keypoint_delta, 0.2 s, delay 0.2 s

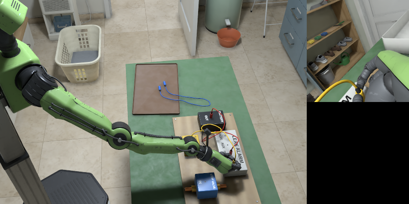R 302 1264 868, 68 60 43, 50 4 -86, 0, tips 18 35 105, 20 56 108, 6 44 65, -10 41 58. Base. Camera 1336, -2 72 70, 100 3 0

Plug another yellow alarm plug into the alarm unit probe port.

R500511500499501502499501502t502516492i502484489m500500498r500502498 B500500500
